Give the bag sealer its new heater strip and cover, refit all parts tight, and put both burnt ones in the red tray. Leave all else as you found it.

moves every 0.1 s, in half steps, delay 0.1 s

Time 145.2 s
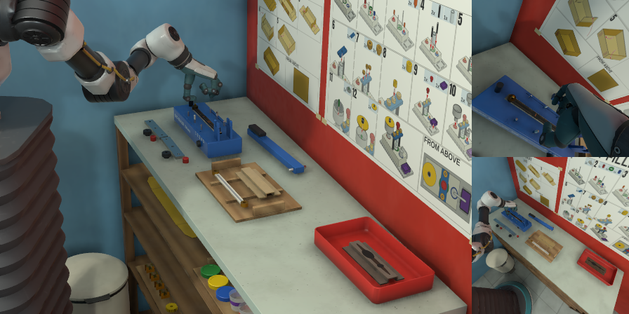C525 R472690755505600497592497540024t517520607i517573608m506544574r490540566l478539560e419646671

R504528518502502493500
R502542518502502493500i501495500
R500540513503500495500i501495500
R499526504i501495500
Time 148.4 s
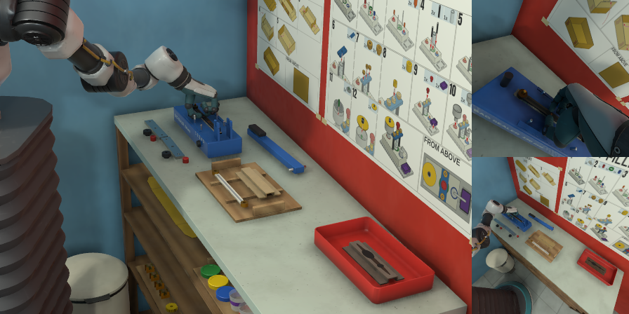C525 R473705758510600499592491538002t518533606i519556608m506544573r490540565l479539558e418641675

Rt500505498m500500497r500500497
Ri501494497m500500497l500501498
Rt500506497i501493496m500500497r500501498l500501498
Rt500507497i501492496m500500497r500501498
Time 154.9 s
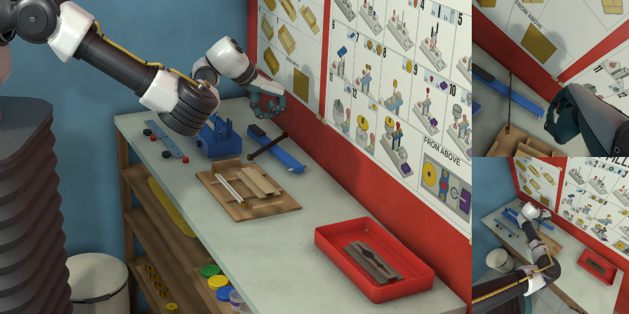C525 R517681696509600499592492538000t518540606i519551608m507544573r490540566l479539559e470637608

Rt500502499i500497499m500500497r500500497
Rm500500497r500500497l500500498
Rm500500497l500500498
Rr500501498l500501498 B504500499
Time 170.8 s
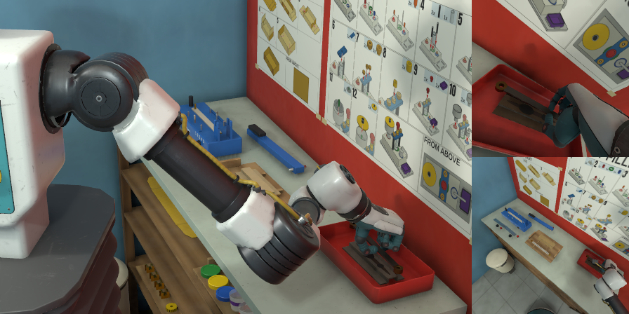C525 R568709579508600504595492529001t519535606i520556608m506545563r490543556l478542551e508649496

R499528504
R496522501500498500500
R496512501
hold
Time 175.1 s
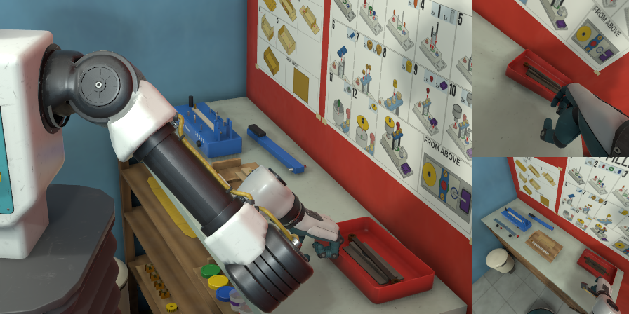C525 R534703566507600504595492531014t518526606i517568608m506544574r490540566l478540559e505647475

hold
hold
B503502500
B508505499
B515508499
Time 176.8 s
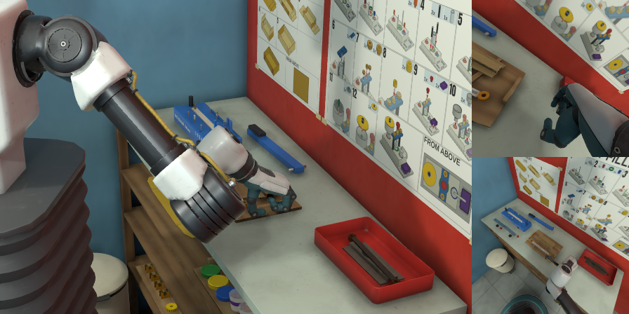C525 R513703618507600504596492528014t518526606i517568608m506544574r490540566l478540559e480647528

B557532495
B557531495
B554530495
B551529495
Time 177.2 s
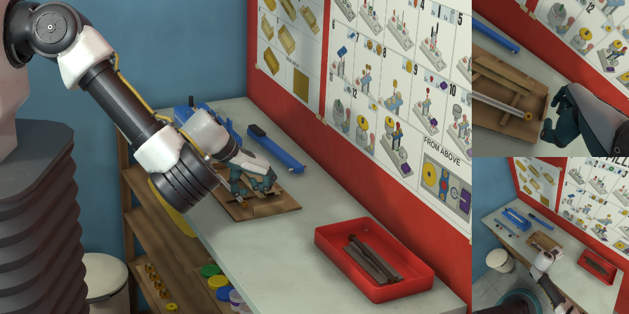C525 R504703641507600504596492526014t518526606i517568608m506544574r490540566l478540559e470647552

B548527495
B545525496
B540522497
B535520497
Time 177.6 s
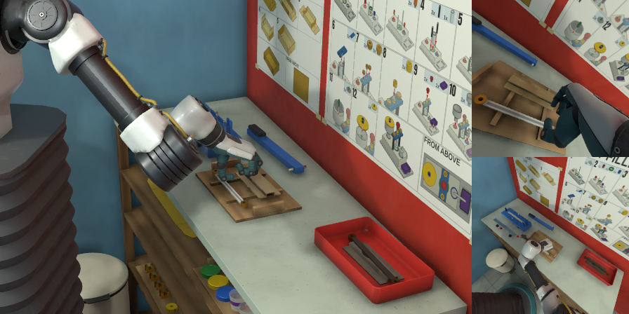C525 R497703659507600504596492525014t518526606i517568608m506544574r490540566l478540559e462647570

B529517497
B523513498
B518510499
B511506499
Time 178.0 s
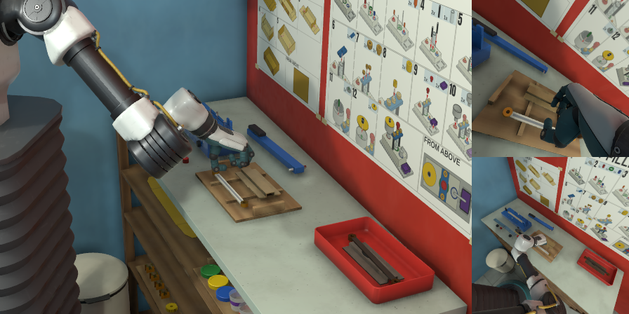C525 R493703669507600503597492524014t518526606i517568608m506544574r490540566l478540559e458647581

B505503499
hold
hold
hold
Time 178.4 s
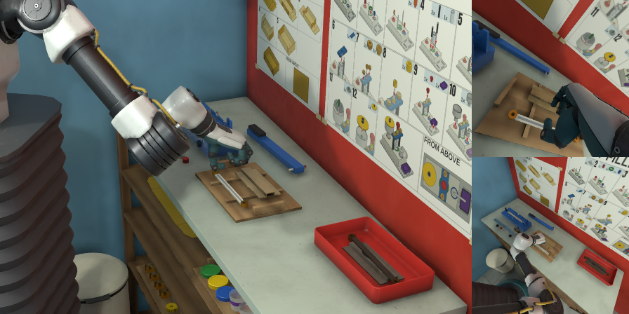C525 R493703670507600504597492524014t518526606i517568608m506544574r490540566l478540559e457647582

hold
hold
hold
hold
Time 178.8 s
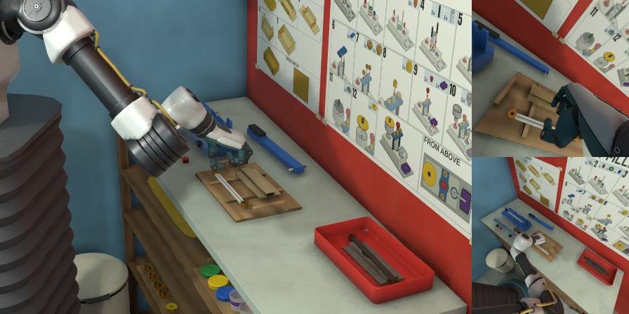C525 R493703670507600504597492524014t518526606i517568608m506544574r490540566l478540559e457647582

hold
R496500499496494501500t500504500i501496500
R495502497494488502500t500502499i501497499
R492504496490480501500t500503500i500497500
R492508496488478502500t500502499i500498499
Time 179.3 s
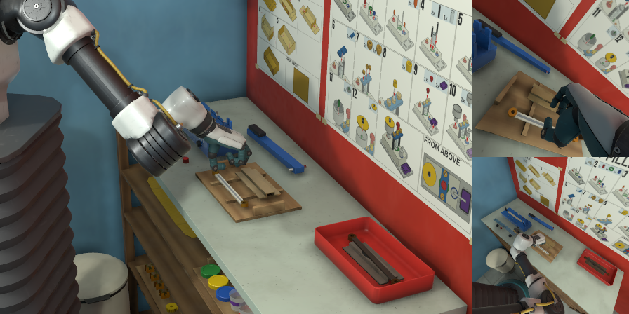C525 R492704670506600502596493529010t518529606i518565607m506544574r490540566l478540559e459645581

R492516496490482501500t500501500i500499500
R495524497494490502500t500501499i501497499
R496520499t500499501i500500501
Rt500503499i500497499m500500499r500500499l501500499
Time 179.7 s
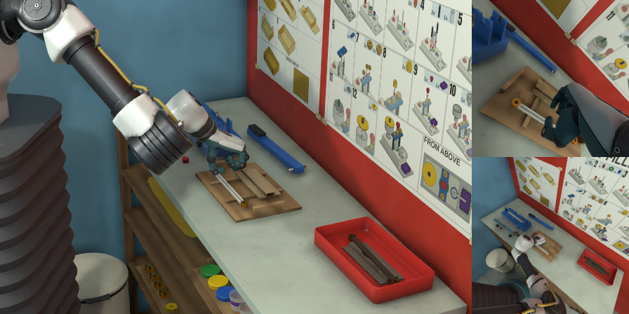C525 R491707668505600497592496539007t518530605i518563607m506544574r490540566l478540559e457646581

Rt500500501i500501501m500500501r500501500l501499500
Ri500501500m500500501r500500501
Rr500500501l500500501
R497502499
R492514496500498500500
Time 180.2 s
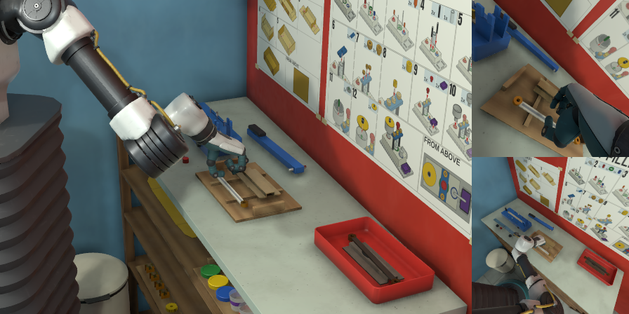C525 R491708668505600497592496539008t518531606i518563607m507543575r490540566l479539560e456647581

R492526496
R493530498
R498524501
R498514501
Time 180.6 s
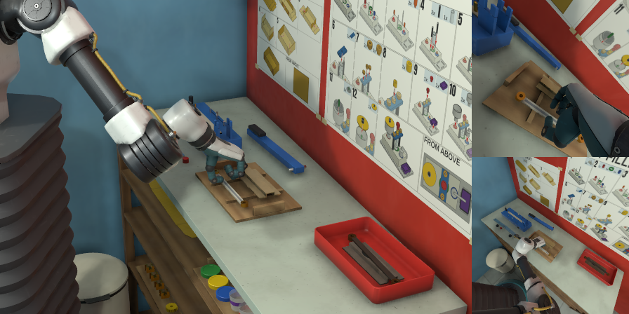C525 R490713668505600497592497540008t518531606i518564607m507543575r490540566l479539560e452651580

hold
hold
hold
Rt500505500i500495500
hold
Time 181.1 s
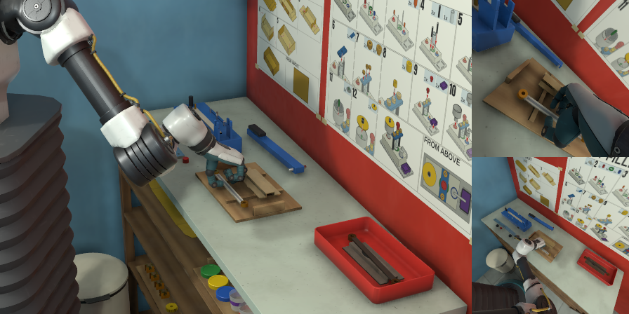C525 R490714668505600497592496540008t518531606i518563607m507543575r490540566l479539560e451651581

Ri500495500
Ri501495500
Rt500501500i501495500
Rt500499499i500498499m500500499
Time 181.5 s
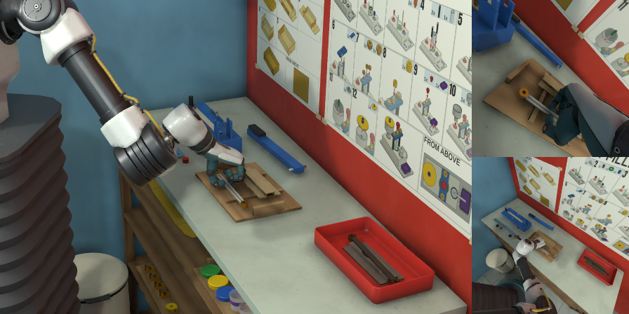C525 R490714668505600497592496540001t518535607i519557608m507543575r490540566l479539560e451651581

Rt500503497i500496497m500500497r500500498l500500498
Rt501507495i501494495r500500497
Rt501508496i501493496m500500497l501500497
Rt501510495i502491495m500500497r500500497
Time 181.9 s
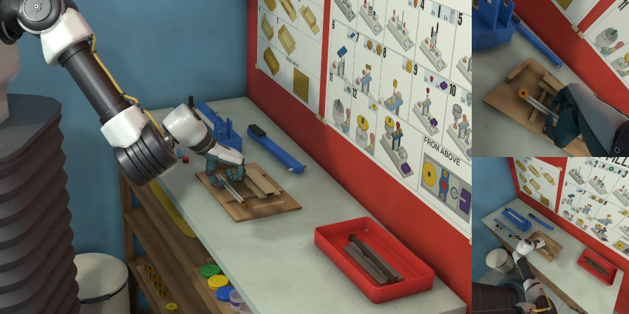C525 R490714667505600497592497540001t518534606i519557607m507544571r490540564l479539558e451651581

Ri502491496m500500497r500500497l501501497
Rm500500497r500500497
Rm500500497r500500497l500500498
Rm500500497r500500497l500500498
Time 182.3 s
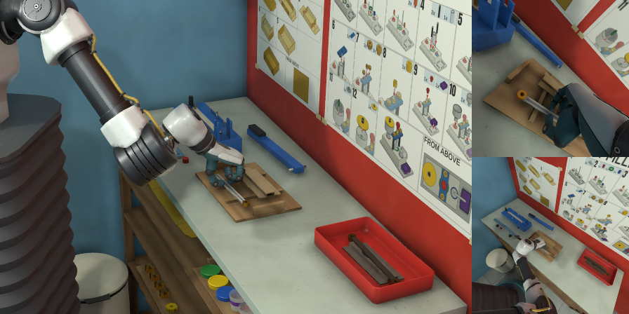C525 R490714668505600497592496540001t518534606i520556608m507544567r491540560l479540555e451651581

R499490503
R497478505m500500497r499501498l500501498
R496464508
R496458514
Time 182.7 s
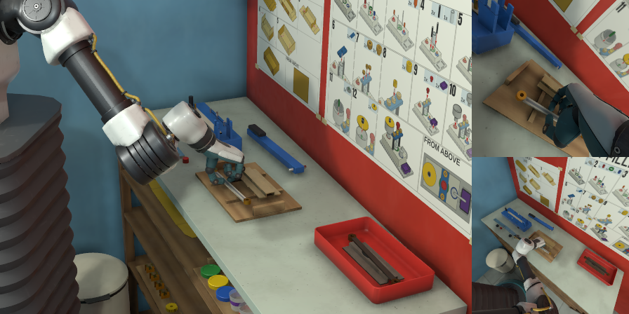C525 R490711668505600497592496540001t518534606i520557608m507544564r490541558l479541552e453649580

R494450527m500501499r500501499l500501499
R490440545
R485426564
R482416575r500501499
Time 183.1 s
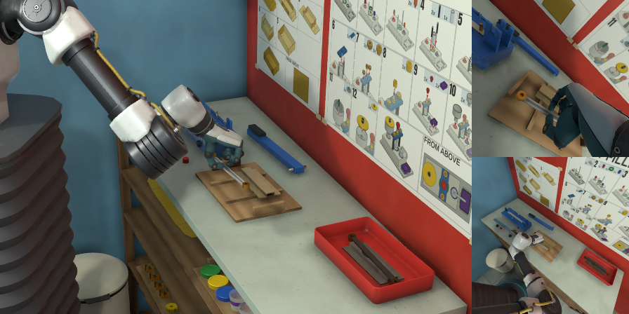C525 R489701675505600497592496540001t518534606i520557608m507545563r490541557l478542551e456650586

R482416580
R482424575
R484444573
R484462575
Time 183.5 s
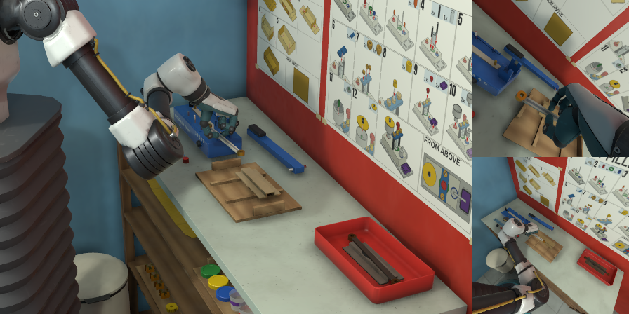C525 R486687689505600497592497540001t518534606i520557608m507545563r490542556l478542551e451659602

R482480586
R480490601
R476496615
R474498622501502497500
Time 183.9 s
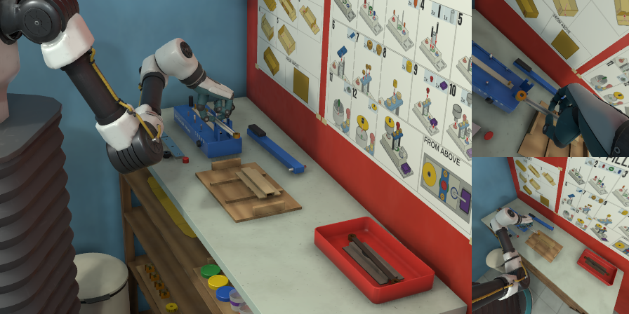C525 R483685707505600497592497540001t518534606i520557608m507545563r490542556l478542551e437666626

R472498622
R471498623
R472496622500500500500
R474496622
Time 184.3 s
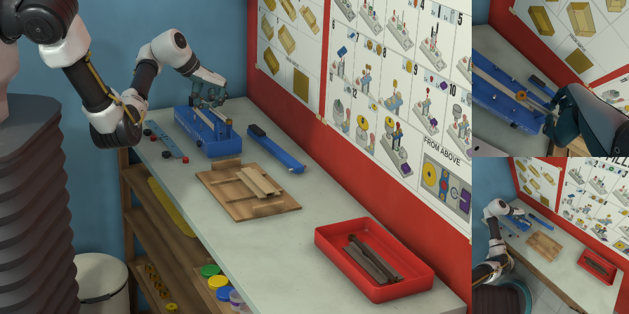C525 R478685730505600496592497539001t518534606i520557608m507545563r490542556l478542551e425662650

R475496617
R476496607t502510495i501491494r500501500
R480502593
R484514575
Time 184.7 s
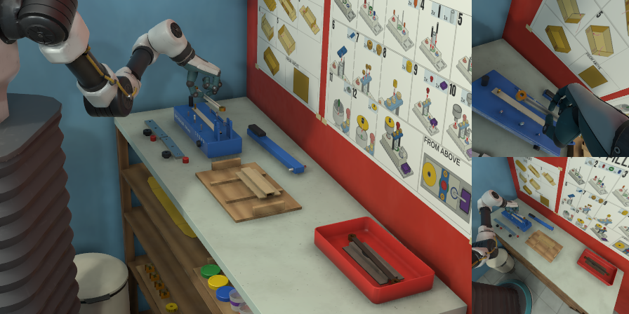C525 R474685751505600496592497539001t518534606i520556608m507545563r490543556l478542551e420650669

R489534550502502499500
R493552525
R496560506
R497554499
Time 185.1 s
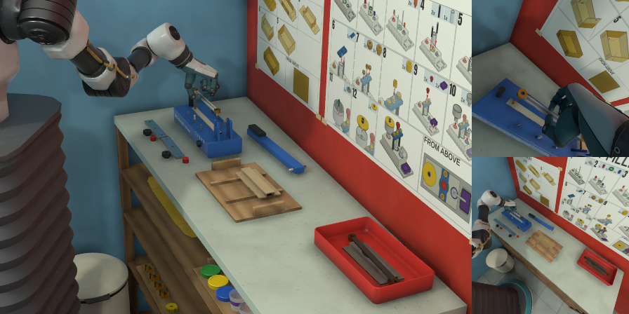C525 R473694758505600496592497538001t518534607i520556608m507545563r490543556l478542551e419644675

R499536496
R499516498
hold
hold
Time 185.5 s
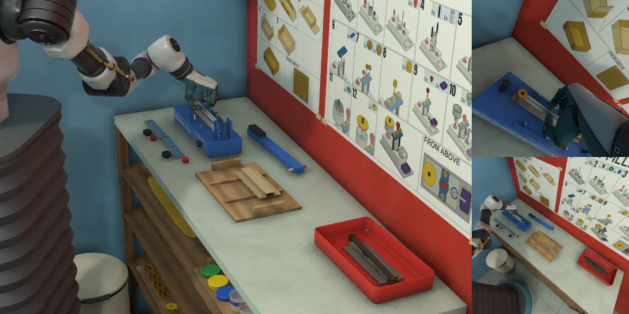C525 R473699758505600497592497538001t518534607i520556608m507545563r490543556l478542551e419644675

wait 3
R498494494
R498494492
hold
hold
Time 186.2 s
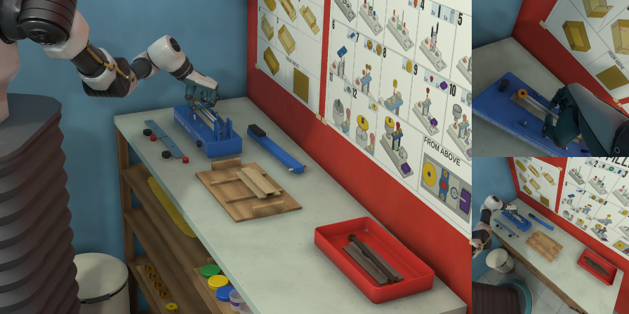C525 R473699758505600497592497538001t518534607i520556608m507545563r490543556l478542551e419645674

hold
R501496502498500507500
R501498502495500512500
R503500501
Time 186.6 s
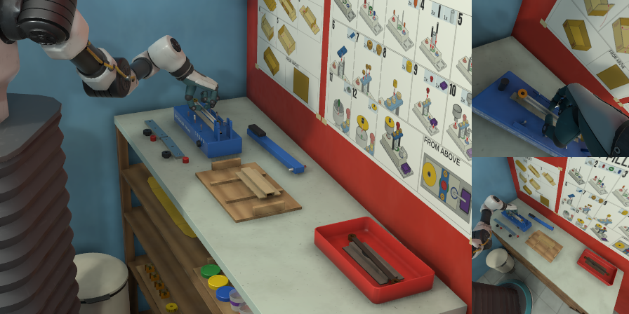C525 R473699758501600496592500538001t518534607i520556608m507545563r490543556l478542551e420643675

R499502498497500505500
R499504498
R497502499
R497504497
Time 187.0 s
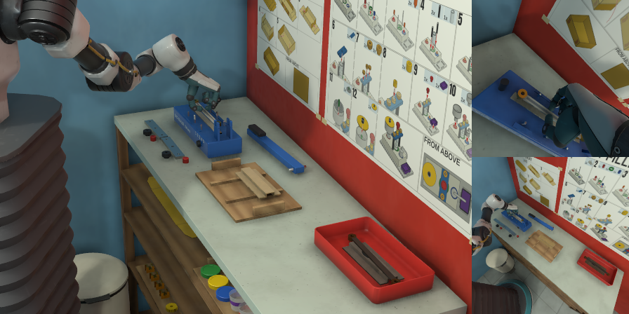C525 R473700758499600494592503538001t519534607i520556608m507545563r490543556l478542551e421641676

R497502497
R497502497
hold
hold
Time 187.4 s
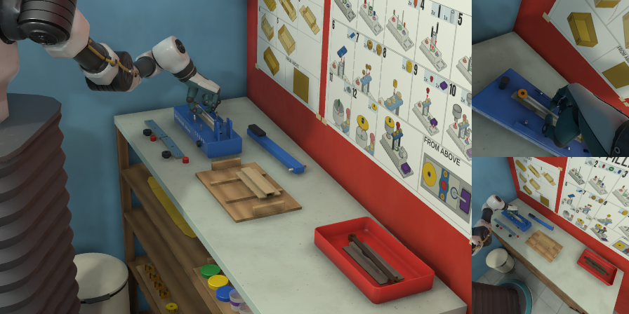C525 R473701758499600494592503538001t519534607i520556608m507545563r490543556l478542551e421641676

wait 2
R497502499
R497508499
R497512499
R499510498
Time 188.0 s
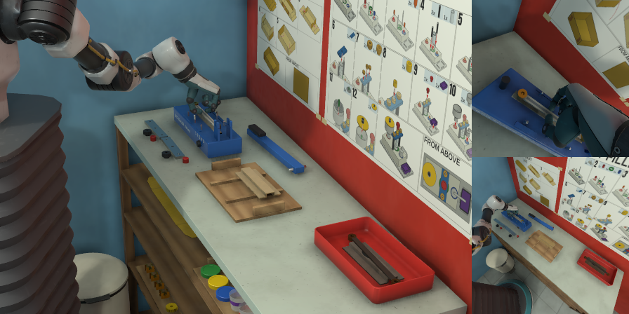C525 R473703758499600494592503538001t519534607i520556608m507545563r490543556l478542551e421641677

hold
R499500496
hold
hold
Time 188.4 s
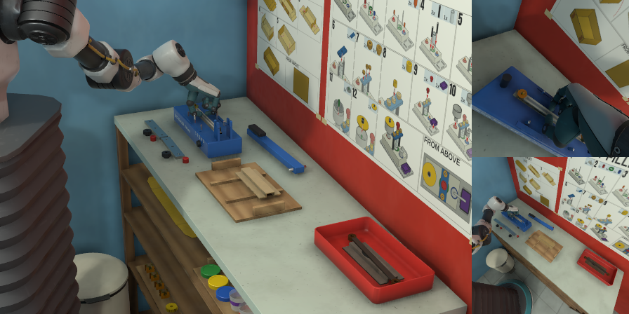C525 R473704758499600494592503538001t519534607i520556608m507545563r490543556l478542551e421641677

R497496499
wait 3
Rt501505498i500496498
Rt501500500i500499500
Rt500498500i500502500
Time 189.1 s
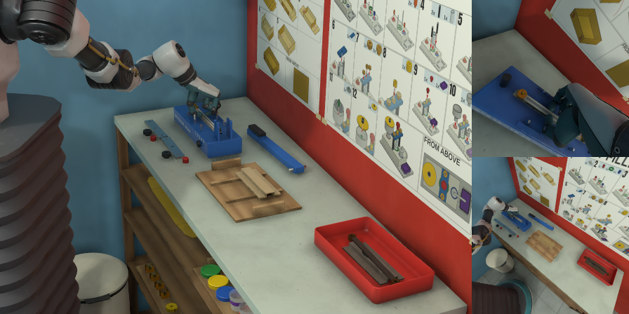C525 R473704758499600494592503538002t519534607i519556608m507545563r490543556l478542551e421640677

Rt500495501i500505500
Rt499491501i499511500m500499503r500499502l500499501
Rt499494501m500500506r500498504l500500503
Rt499498499i498506500m500500506r500499503l500498505
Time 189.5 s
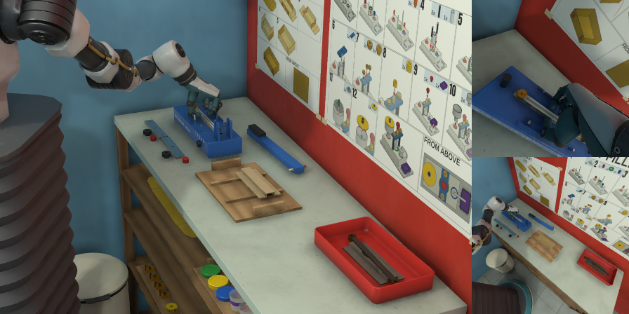C525 R473704758499600494592503538014t518526608i519566608m507544566r490542558l478541553e421640677

Rm500498505r500499506l500499503
Rm500499506r500499505l501498504
Rm499499506r500499504
Rm499501505l501499503
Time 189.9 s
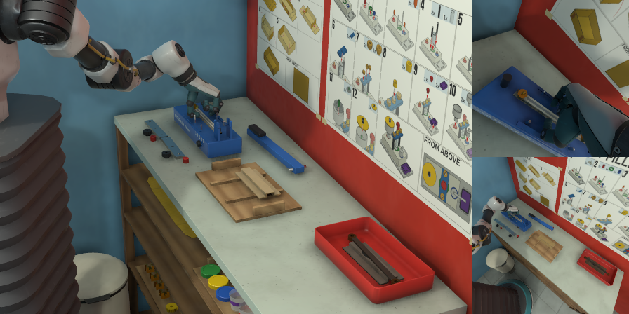C525 R473704758499600494592503538013t517526607i517568608m506542573r490540564l479539558e421640677

Rm499502504r500500502
hold
R499494496t499496500i499504500m500502502
R499480496
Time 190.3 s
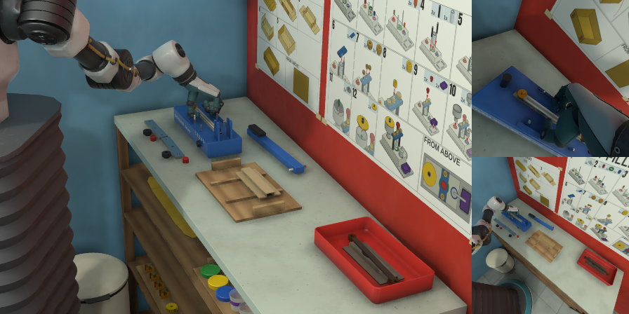C525 R473704758499600494592503538016t517525607i517569608m506544577r490540566l479539559e421640677

R497466497m501501500
R497450499
R497446497m500500498
R502442487502500499500m500499497
